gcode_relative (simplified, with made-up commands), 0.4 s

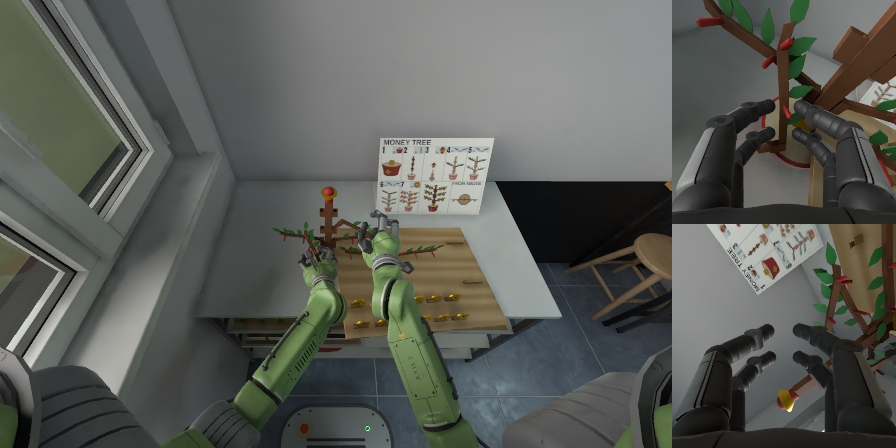R 560 -104 299, 96 3 -29, -26 53 -81, 20, tips 18 -18 146, 18 18 146, -18 18 146, -18 -18 147. L 565 60 128, 85 16 -49, 32 -92 24, 20, tips 19 18 146, 18 -18 146, -18 -18 147, -18 18 146. Base. Head 0 52. Camera 107 0 881, 61 0 -79, 0 -100 0

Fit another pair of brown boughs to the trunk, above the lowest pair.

T1 G91 G1 X0.0 Y0.0 Z0.0 A0.0 B0.0 C0.0 S20.2
T2 G91 G1 X1.6 Y-0.1 Z-1.4 A0.0 B0.0 C0.0 S19.4
